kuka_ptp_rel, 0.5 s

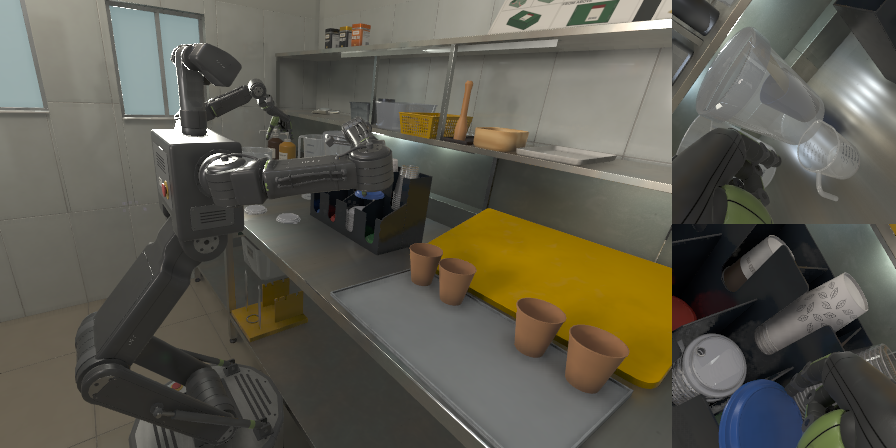R joints 103 41 -87 104 72 -75 38, 533 -129 206, 7 -16 -98, 90 43 0, 51, tips 15 2 124, 15 93 125, 6 44 66, -10 41 59, -22 40 53. L joints 127 74 -98 93 84 -81 10, 487 451 297, 3 17 -99, -100 9 -1, 69, tips 15 12 123, 15 -101 125, 6 -43 74, -9 -41 66, -21 -39 59. Torso joints 390. Base. Camera -211 -995 512, 54 76 -36, 83 -56 6

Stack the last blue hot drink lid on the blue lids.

R: PTP_REL {A1 -0.41, A2 -17.77, A3 0.47, A4 -10.78, A5 0.45, A6 2.59, A7 -2.25}
R: GRIP(36.5)
L: PTP_REL {A1 0.14, A2 -0.06, A3 0.07, A4 0.01, A5 0.03, A6 -0.19, A7 0.03}
L: GRIP(69.1)
SET_torso({t1 -1.0})
